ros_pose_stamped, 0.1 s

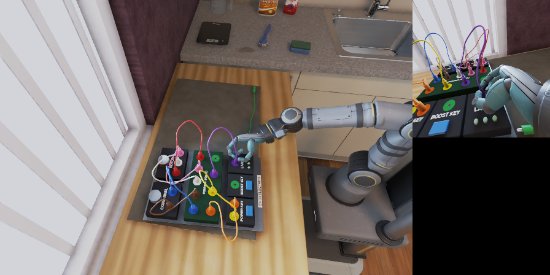R 516 83 967, 32 78 -55, 93 -38 0, 1, tips 15 29 91, 16 49 90, 6 37 62. Base. Camera 548 506 1623, 9 -61 -79, -99 -14 -1
pose: {position: {x: 0.5162, y: 0.0830, z: 0.9672}, orientation: {x: -0.729, y: -0.492, z: -0.397, w: 0.264}}
gripper: {position: 0.0011}
thumb: {thumb_x: 0.0147, thumb_y: 0.0289, thumb_z: 0.0906}
index: {index_x: 0.0156, index_y: 0.0485, index_z: 0.0905}
middle: {middle_x: 0.0056, middle_y: 0.0366, middle_z: 0.0624}
base: {forward: 0.0000, left: 0.0000, turn_left: 0.000}

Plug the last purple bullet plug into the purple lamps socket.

pose: {position: {x: 0.5126, y: 0.0746, z: 0.9700}, orientation: {x: -0.729, y: -0.491, z: -0.397, w: 0.265}}
gripper: {position: 0.0066}
thumb: {thumb_x: 0.0147, thumb_y: 0.0244, thumb_z: 0.0906}
index: {index_x: 0.0151, index_y: 0.0542, index_z: 0.0905}
middle: {middle_x: 0.0056, middle_y: 0.0366, middle_z: 0.0620}
base: {forward: 0.0001, left: 0.0000, turn_left: 0.000}
